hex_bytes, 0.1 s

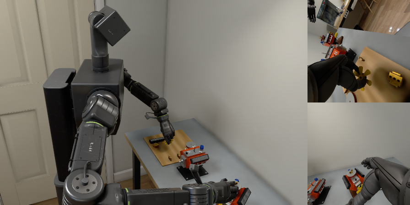R 217 665 717, -2 58 81, 100 -1 2, 81, tips 12 -21 97, 17 101 98, 3 101 98, -11 101 96, -23 96 79. L 93 873 1262, 22 96 19, -25 -13 96, 8, tips 13 -24 104, 13 -54 104, 5 -37 55, -8 -35 49, -18 -35 44. Base. Camera 940, 1 45 89, 100 -2 0

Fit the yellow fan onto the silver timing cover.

8008008008008008000008008008008008008008008008008008008008008008008127507BE7756C6801FFF800800800800800800800800800800800800800800800800800800
